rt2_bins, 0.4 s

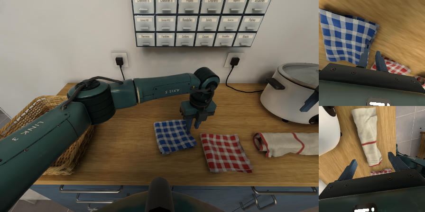R 387 -479 1055, 0 0 -100, -100 0 0, 90. L 455 -130 943, 1 1 -100, 21 -98 -1, 22. Base. Head 0 42. Camera 113 0 1358, 74 0 -67, 0 -100 0

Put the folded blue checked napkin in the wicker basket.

0 128 128 128 128 128 128 46 125 148 149 128 128 124 186 128 128 128 128 128
